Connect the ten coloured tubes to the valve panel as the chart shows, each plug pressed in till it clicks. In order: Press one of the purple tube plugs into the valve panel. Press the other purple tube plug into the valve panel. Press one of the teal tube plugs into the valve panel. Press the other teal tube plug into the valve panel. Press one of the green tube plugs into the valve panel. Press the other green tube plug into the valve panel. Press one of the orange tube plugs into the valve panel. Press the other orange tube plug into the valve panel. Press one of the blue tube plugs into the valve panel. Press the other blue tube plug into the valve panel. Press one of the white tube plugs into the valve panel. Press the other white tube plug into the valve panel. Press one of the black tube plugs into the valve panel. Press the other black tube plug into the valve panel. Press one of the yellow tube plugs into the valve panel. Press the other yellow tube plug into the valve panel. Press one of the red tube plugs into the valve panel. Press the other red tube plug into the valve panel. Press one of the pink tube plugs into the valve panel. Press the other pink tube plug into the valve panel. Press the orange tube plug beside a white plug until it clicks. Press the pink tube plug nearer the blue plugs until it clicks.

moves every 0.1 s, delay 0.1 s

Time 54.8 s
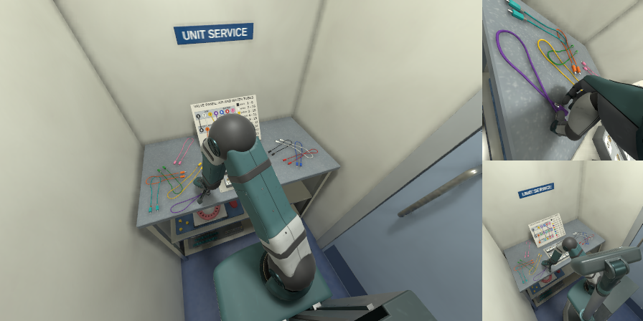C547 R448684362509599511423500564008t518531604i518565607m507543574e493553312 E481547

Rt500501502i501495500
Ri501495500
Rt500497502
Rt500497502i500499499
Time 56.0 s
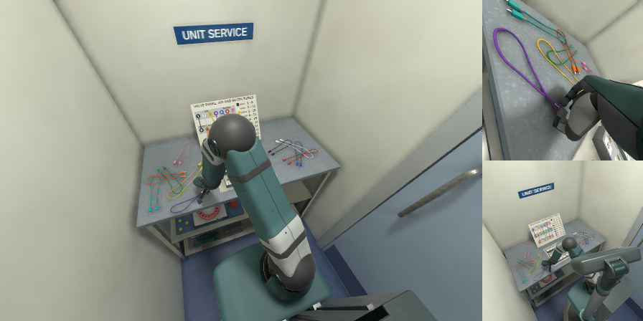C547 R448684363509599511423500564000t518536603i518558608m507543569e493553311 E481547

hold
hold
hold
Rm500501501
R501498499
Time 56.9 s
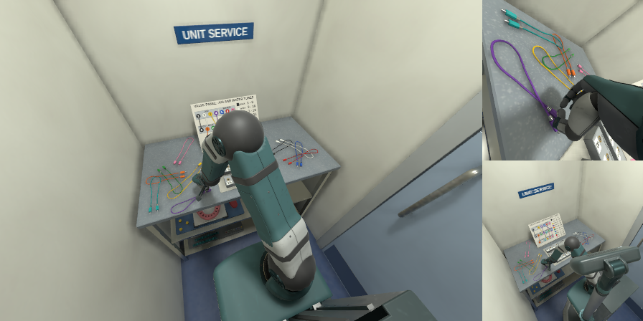C547 R448675362509599511423500564000t518536605i519554606m507544568e496549307 E481547

R515447514498514508500t500503502i500498502m499500506
R525460524497524514500t500503502i500498502
R534479532497531519500t500503501
R535494533497532520500t500504500
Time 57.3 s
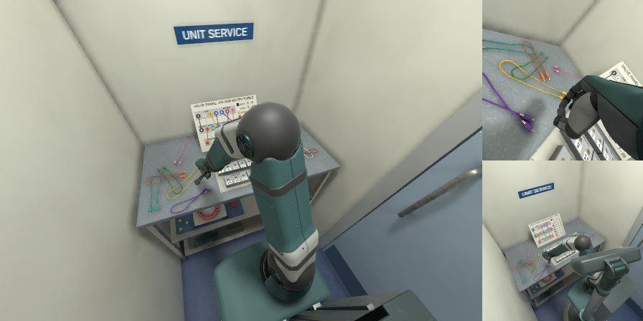C547 R454655369497600507441492581000t518539607i519552608m506544573e508539297 E481547

R523500522498520513500t500502499i500498499
Rt500503498i500496498m500500497
R503500502t500502498i500497498
Rm500500497
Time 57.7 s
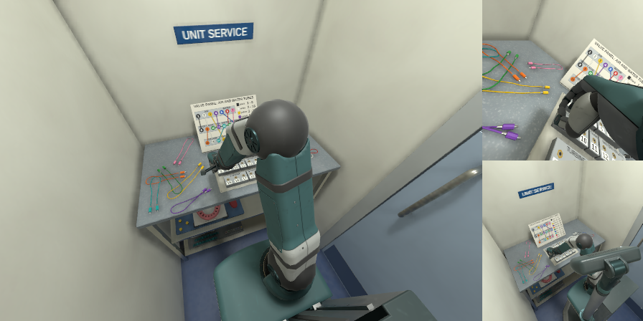C547 R461655376483598507464487592000t517540606i519551608m506544573e511539299 E481547

R500494500500500500500t500501499i500498499
R499483499t501498500i500503500m500500501
R499475499t500493500i499510500m500500502
R500474500t500489501i498515500
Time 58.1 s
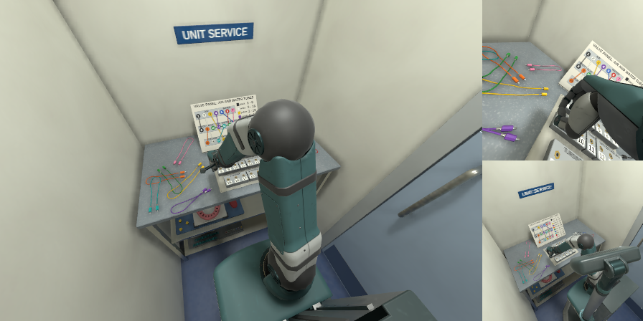C547 R461650376483598507464487592000t518539606i519552608m506544571e513538296 E481547

R500480500t499489502m500500502
R500490500t500493502
R500497500t500497500
Rt500499499m500500501
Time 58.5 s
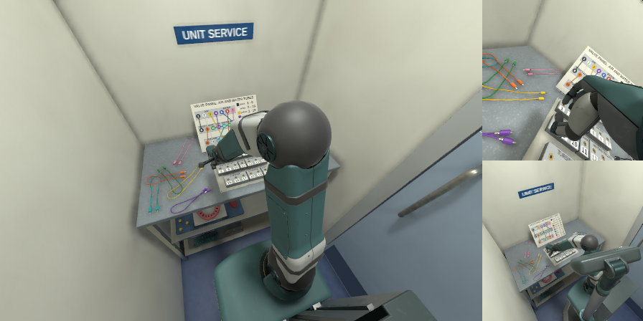C547 R461644376483598507464487592013t517528608i517566608m506544574e516536291 E481547

hold
R498505499501497498500
R495516498503491493500
R492529496505484488500
R489541494508476483500
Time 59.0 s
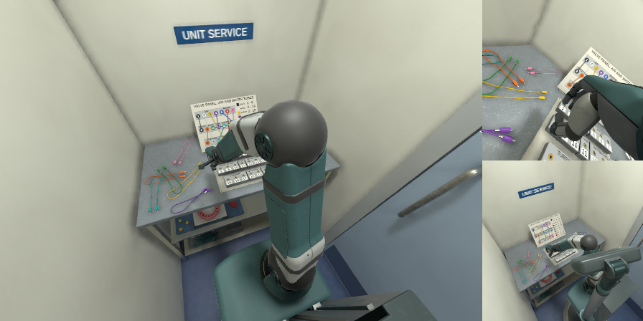C547 R460646375487599508458487590013t517527607i517566608m506544574e514536293 E481547

R487549492510471480500t500501500i500499500
R486551492510470479500
R488545492509473482500
R491534493507480487500
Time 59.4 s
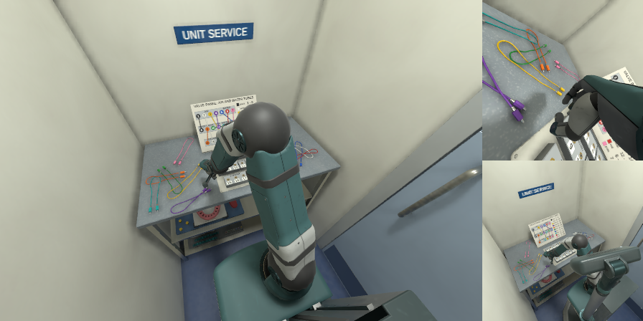C547 R457665373509598520425493566012t517528607i517566608m506544574e505543304 E481547

R494521495505487492500
R497509498
hold
hold
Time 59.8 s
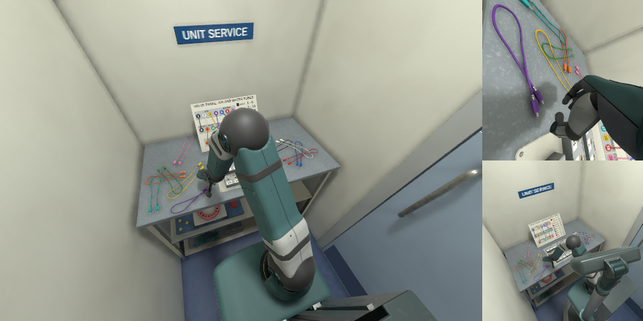C547 R454675372517594530413500549012t517528607i517566608m506544574e499548309 E481547

hold
hold
R498511501
R497521501
R496524499500499500500
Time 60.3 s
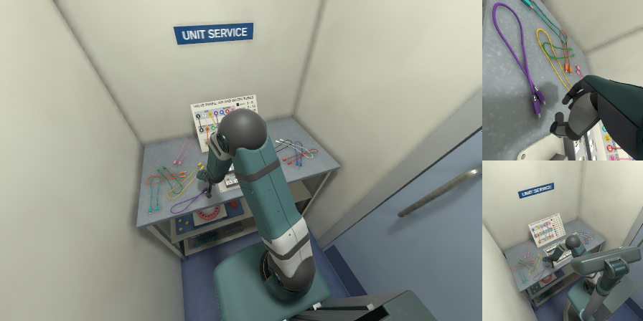C547 R454678372516594530413500549012t517528607i517566608m506544574e498549310 E481547

R495519494500498500500
R493511486500497500500
R491504481500496500500
R490500480500495500500
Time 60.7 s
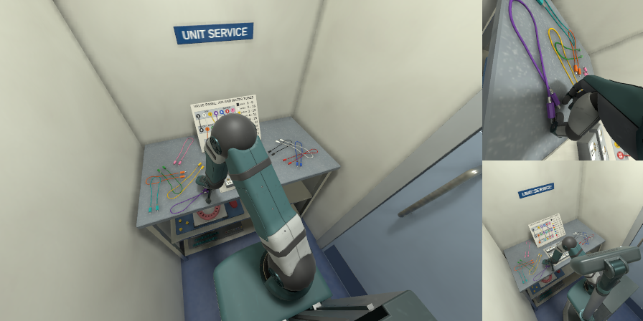C547 R451685368516594530411500546012t517528607i517566608m506544574e494554314 E481547

R490499482500496500500
R494500488500497500500
hold
hold
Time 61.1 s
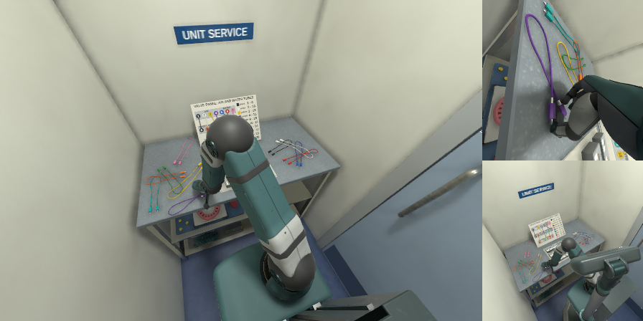C547 R448685362514594532409500541012t517528607i517566608m506544574e492553311 E481547

Rt501504500i501495500
hold
Ri501495500
Rt500503500i500495500
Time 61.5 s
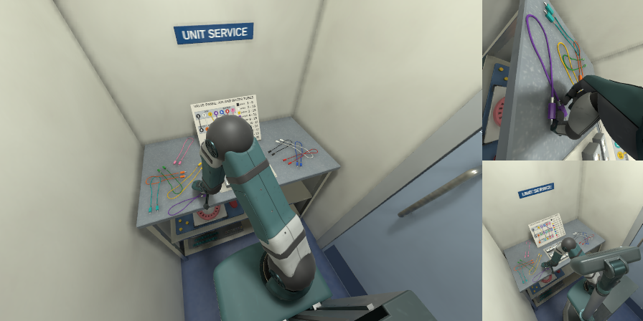C547 R448685362514594532409500541007t518531607i518562608m506544574e492553311 E481547

Ri500495500
Rt500502500i500495500
Rt500499499i500499499
Rt500501498i500497498m500500498
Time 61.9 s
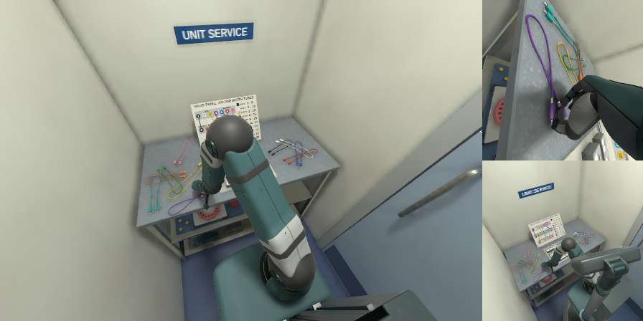C547 R448685362514594532409500541003t518533607i518558609m506544574e492553311 E481547

Rt501504497i501496497m500500497
Rt501505497i501495497
Rt501506498i501494498m500500497
Rm500500497
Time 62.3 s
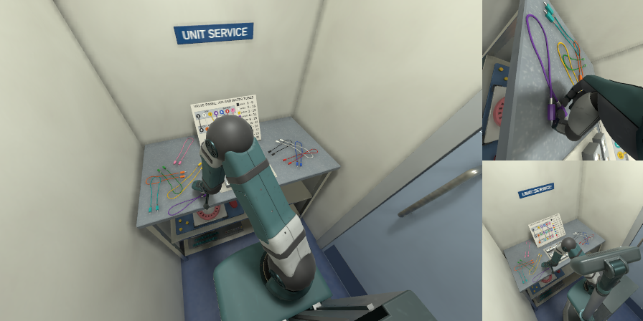C547 R448685362514594532409500541002t518533606i519557607m506544572e492553311 E481547

Rt500506497m500500497
Rt500507497m500500497
Ri501494497m500500497
hold
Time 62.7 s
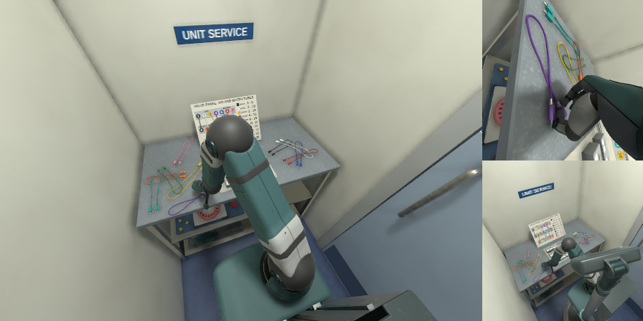C547 R448685362514594532409500541002t518534607i519557608m506544568e492553311 E481547

R500499500t501507496i501493496m500500497
R500489500t501510494i502491495m500500497
R500475500t501511494i502490495
R500459500t501512494i502489494m500501498
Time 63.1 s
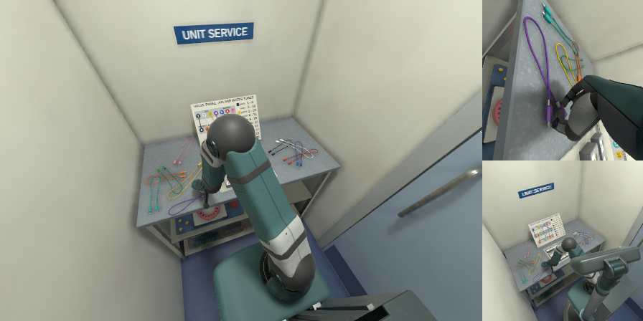C547 R448682362514594531409500541002t517534607i519557608m506544564e493552310 E481547

R501448501499501500500
R508446507497508504500
R516450516495517510500t502512494
R525467525494526515500
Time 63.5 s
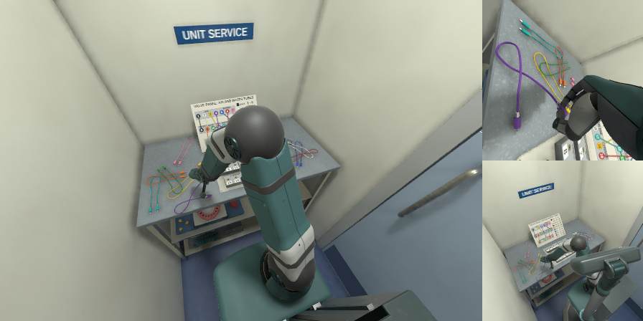C547 R450661364512595528412497548002t517534607i518556608m506545563e503542299 E481547

R531484531493532519500
R534496534492535521500
R536500535493535523500
R538501534494534523500
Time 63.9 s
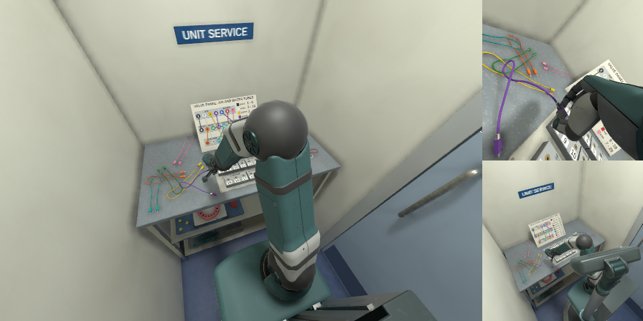C547 R461655376495599515446484582002t517534607i518556608m506545563e511539297 E481547

R538501534495534524500
R539502534496533525500
R540502534497533526500
R540502534498532527500
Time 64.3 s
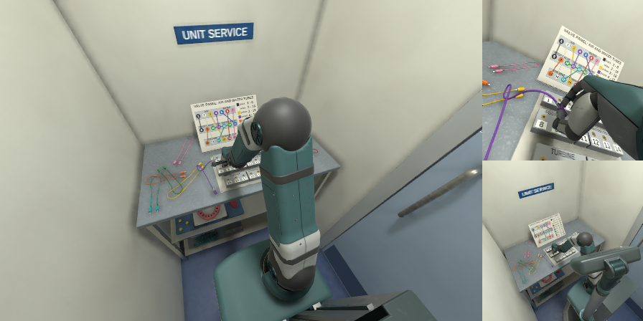C547 R475655389468593516497482598002t517534607i519556608m506545563e514541304 E481547

R540503534499531528500
R539508533499530528500
R537513531500527527500
R528519522501519519500
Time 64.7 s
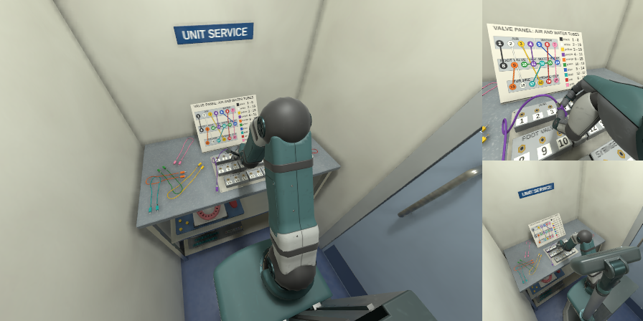C547 R489656404444576533544493590002t517534607i519556608m506545563e518545312 E481547

R517522512501510510500
R508516504500504504500
hold
hold
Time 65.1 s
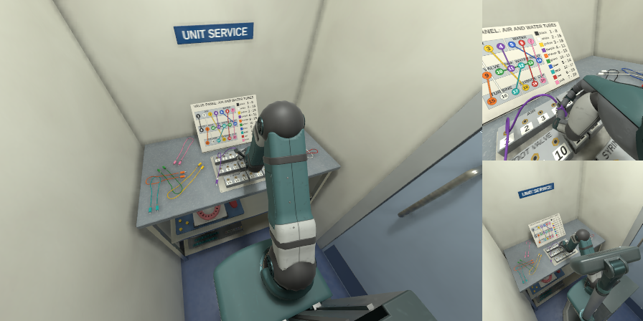C547 R494662408439567542556500583002t517534607i519556608m506545563e519551321 E481547

hold
hold
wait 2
R501510500501499497500
R501520501501497495500t503510494i502491495
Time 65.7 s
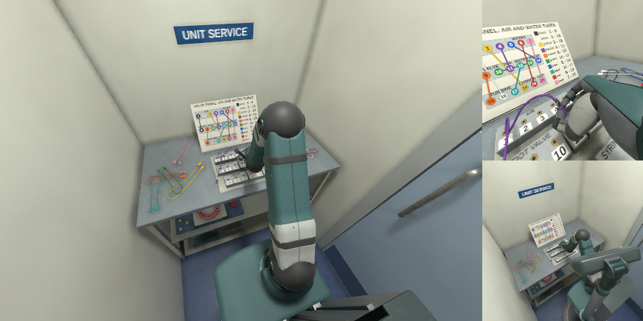C547 R494662408439567542556500583002t517534607i519556608m506545563e519551322 E481547

R501524501501496494500t502510495
R501521500501497495500t502509495i501492496
R501515499501498497500
R501510500t502508496i501493497
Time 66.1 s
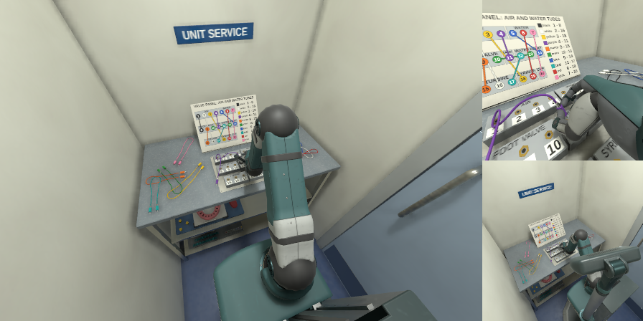C547 R495671408442571540552495585002t518534607i519556608m506545563e518557328 E481547

R500505501
R500502500499500500500
R502500498498499498500t500508496
R503499497498498496500i500494496
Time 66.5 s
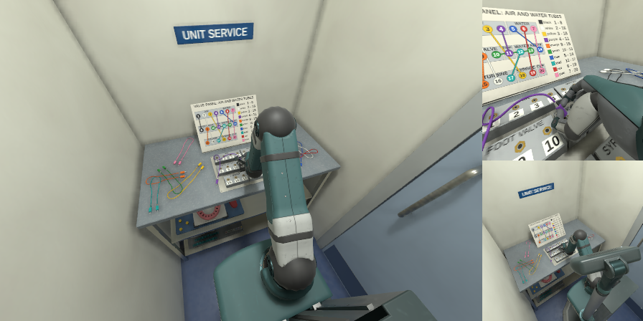C547 R495674409443572540552494585002t519534607i520556608m506545563e518558329 E481547

R504499497497497495500
R504500497497497494500t499507496
R504500497497497494500
R503500497497497495500
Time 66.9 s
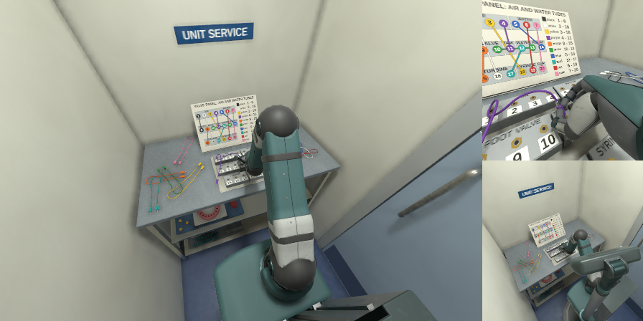C547 R496673408447577535548493587002t520534607i519556608m506545563e519556328 E481547

R503500498497497495500
R503500498497497495500
hold
R502501499
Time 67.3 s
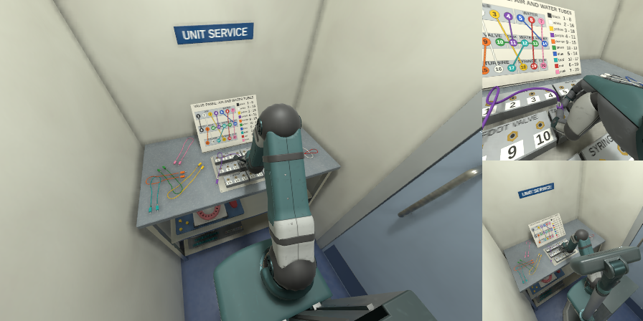C547 R498673407451582530544494590002t520534607i519556608m506545563e520555326 E481547

hold
hold
R502501499502503504500
R503502498505506509500t499513493i502489494m500500501
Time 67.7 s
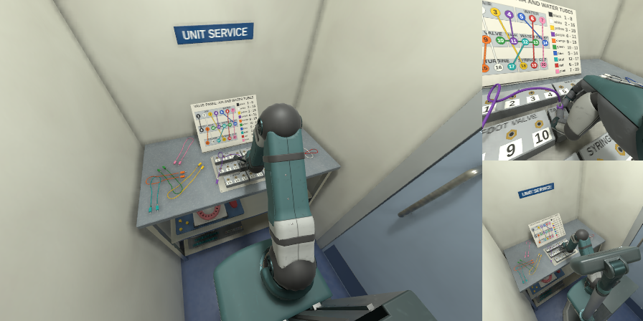C547 R498673406452582529544494590002t520534607i519556608m506545563e520554326 E481547

R503503499505505507500t501520488i504483489
R502503499502502503500t501523485i505480486
R501505500
R501507500m500500499
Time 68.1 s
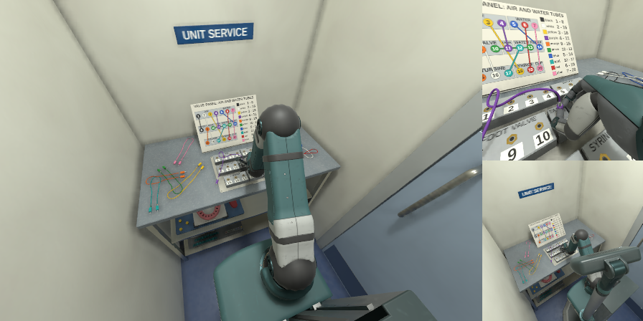C547 R498673406447576537549493587002t520534607i519556608m506545564e520556328 E481547

R501508499
R501509499i505479485
R501511499
R501511499
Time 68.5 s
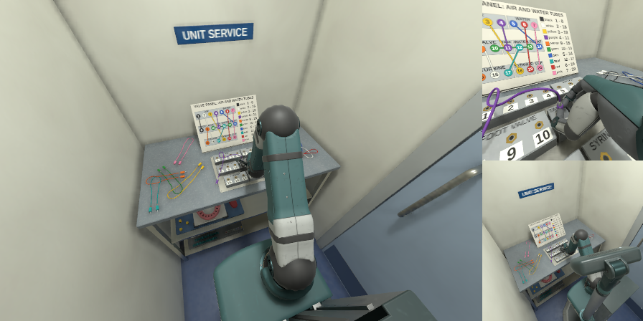C547 R498674407447576537549493587002t520534607i519556608m506545563e519557329 E481547

R501508499
hold
hold
hold
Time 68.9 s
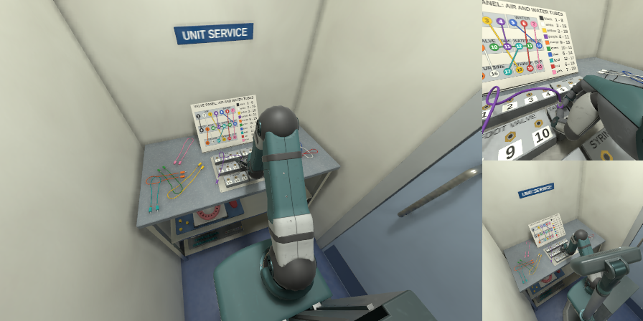C547 R498675407447576537549492587002t520534607i519556608m506545563e519558330 E481547

R500505499
R500502499t500518490i503483490
R500501499t500506497i501494497
Rt500499500i500501500
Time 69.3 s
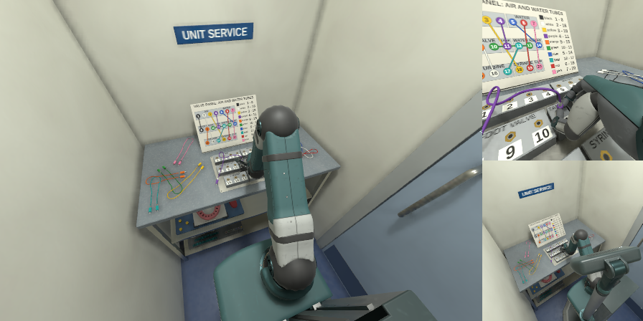C547 R498675406447576537549493587002t520534607i519556608m506545563e519557329 E481547

R500501500t500496500i499503500
Rt500494500i499505500
Rt499491500i499510499m500499505
Rt498496500i499508499m500498507
Rt498500500i499504500m500499509
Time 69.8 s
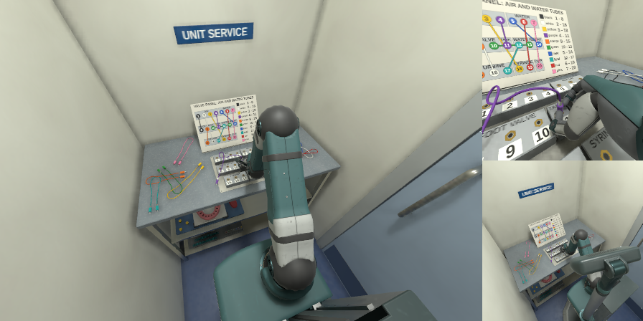C547 R498675406447577536549493587010t520528607i518561608m506544564e519557329 E481547

hold
Ri500499500m500501504
hold
Rm500500502
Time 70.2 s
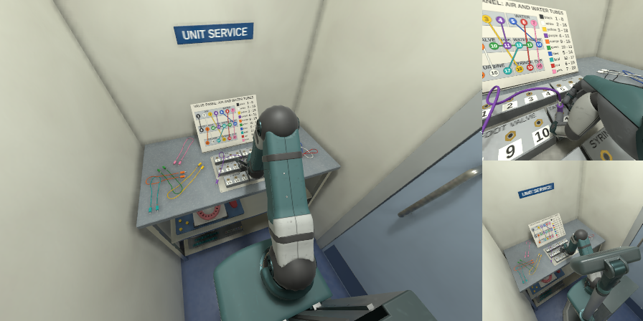C547 R498675406447576536549493587012t518528607i517566608m506544573e519557329 E481547

hold
R501498499
R507490495500501500500
R513480491500502500500t500499500i500501500
R515468489500503500500
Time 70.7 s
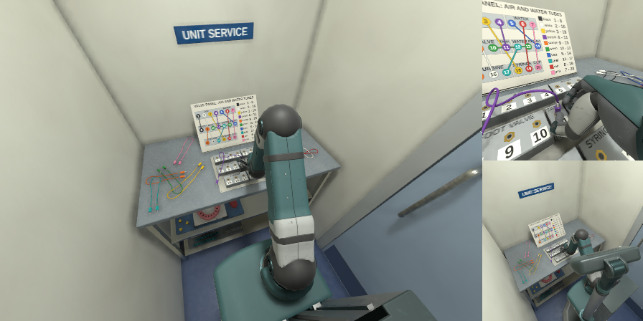C547 R500673404447577537550493586011t518528607i517566608m506543574e520556327 E481547

R511462489500500498500
R494467488500490488500
R477477486500478477500
R467488485501471471500
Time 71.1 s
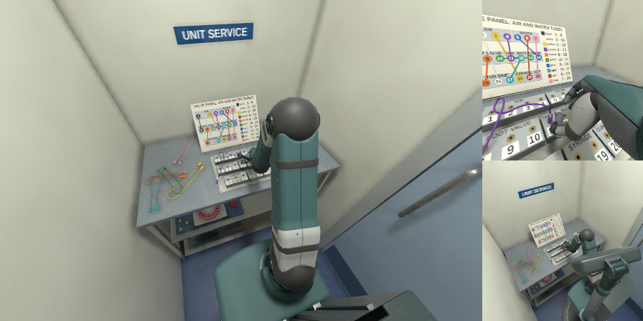C547 R501659400453582534542487590012t518528607i517566608m506543574e523545315 E481547

R465495484501470471500
R464500484502469472500
R464503483503468472500
R464508483504468473500
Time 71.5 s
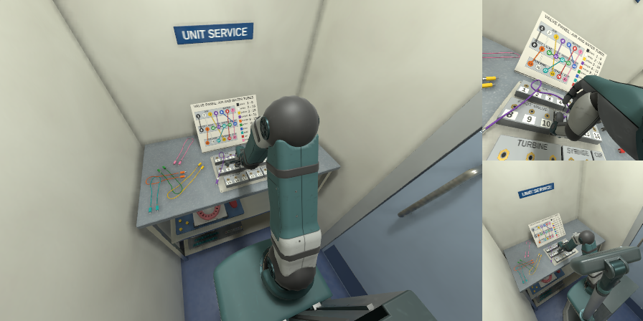C547 R489658392480596521492477597012t518528607i517567608m506543574e519542307 E481547

R464513482505468474500
R464520481505467474500
R465525481506467475500
R466527481507467476500
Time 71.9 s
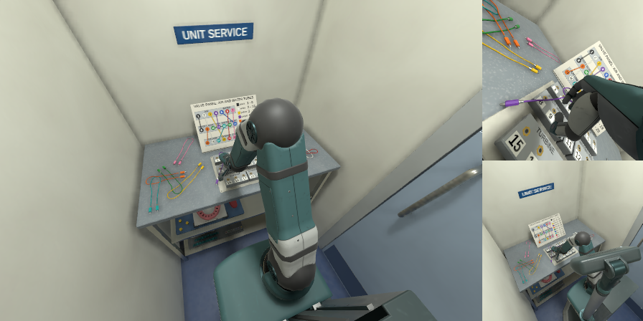C547 R476664385507596525441483579012t518528607i517567608m506543574e513543307 E481547

R469527482507469479500
R475522485506476484500
R482515489504483489500
R490507494502491494500
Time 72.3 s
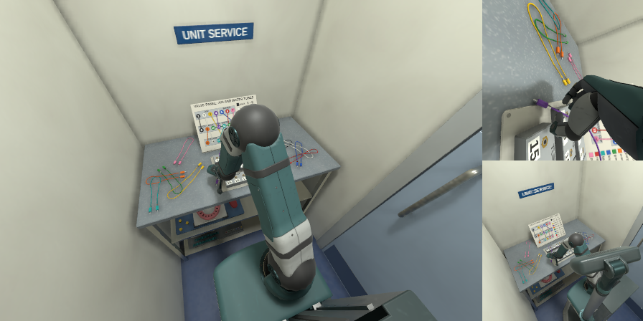C547 R466674380520589540413498549012t518528607i517567608m506543574e504548311 E481547

hold
R499500499
hold
R500500499499501501500
R500503499496504502500
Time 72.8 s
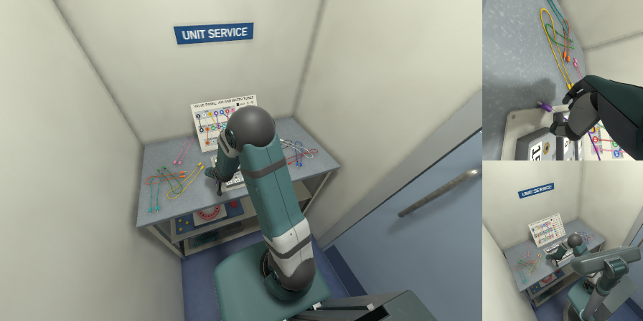C547 R465675379521588542411500545012t518528607i517567608m506543574e502549312 E481547

R500506499494507504500
R500511499492509505500
R501514499492509505500
R501515499495506503500
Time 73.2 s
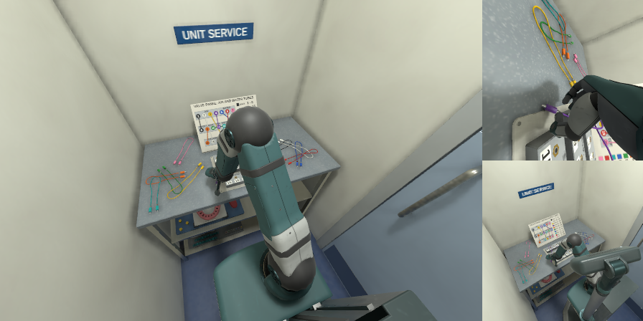C547 R464679378520593531416500554012t518528607i517567608m506543574e502550313 E481547

R500514499
R500509500
hold
hold
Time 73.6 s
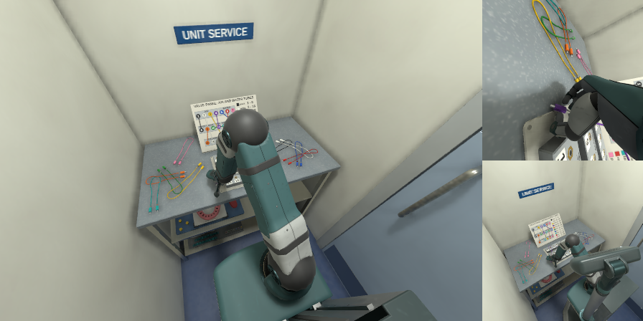C547 R465683377520594528418500557012t518528607i517567608m506543574e500553317 E481547

Rt500505500i501495500
hold
hold
Ri500495500
Rt500501500i500495500
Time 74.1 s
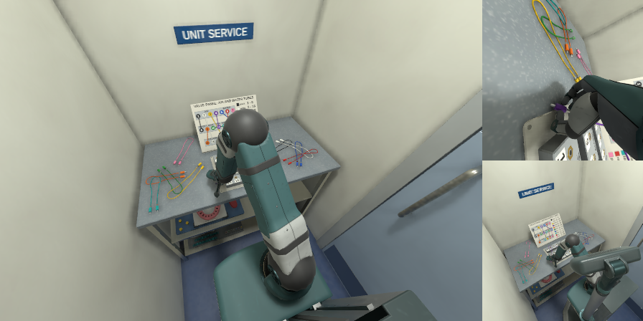C547 R465683377519594528418500557006t518532607i518562608m506543574e500553317 E481547

Rt500501500i500495500
Rt500501500i500497500
Rt500501499i500499499
Rt500503497i501497497m500500497
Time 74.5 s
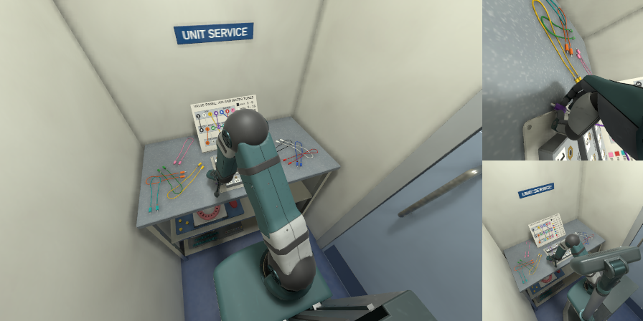C547 R465683378519594528418500557003t518533607i518558608m506543574e500553317 E481547

Rt500505496i501495496
Ri501495497m500500497
Rt501505498i501494498m500500497
Rm500500497
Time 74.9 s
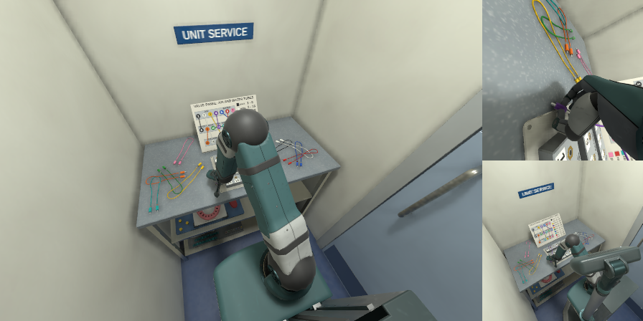C547 R465683377519594528418500557001t518534605i519557607m506543571e500553317 E481547

Rm500500497
Rt500506498i501494497m500500497
R500498500t500507497i501492497m500500497
R500487500t501510495i502490495m500500497
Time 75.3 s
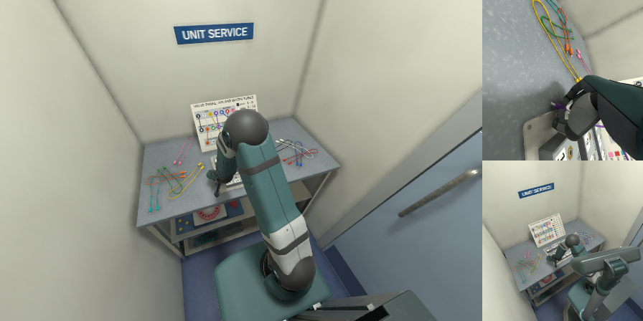C547 R465683377519594528418500557001t518534606i519557607m507544568e500553317 E481547

R501473501t501510495m500500497
R503457505502500500500t501511495i502489494
R507448512503500499500m500501498
R514452526506499497500
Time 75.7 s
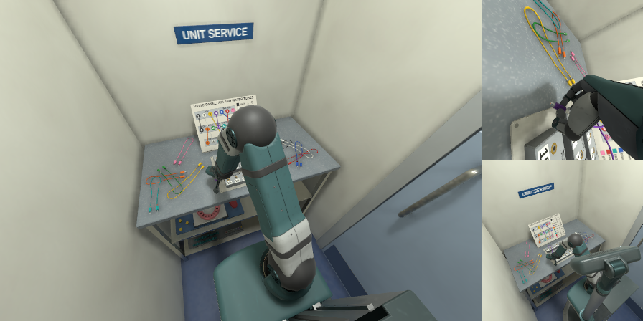C547 R465673378519594529418499557000t518534606i519556608m507544564e504547310 E481547

R520461538510498495500
R524470546512498494500
R527475550513498493500
R529483552514498492500
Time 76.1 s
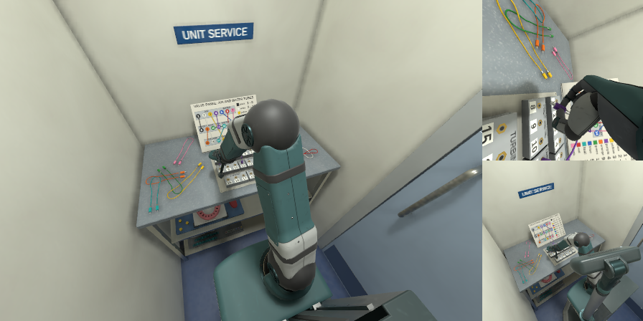C547 R472656393524588541416497554001t518535606i519556608m507545563e511542305 E481547

R529490554515497491500
R529497555515497490500
R529503554514498490500
R527514548513498491500
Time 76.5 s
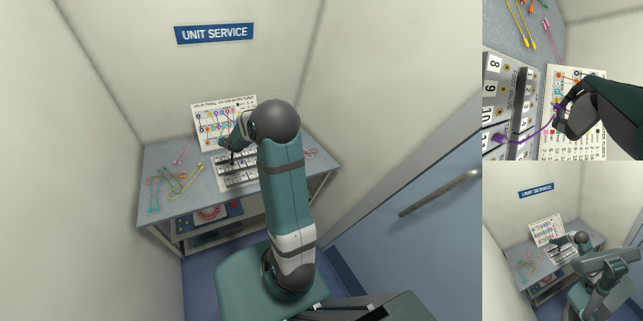C547 R483650415532575558414497551001t519535606i519556608m507545563e513546314 E481547

R522525539511498492500
R513529523507499494500
R506526509
R502516502
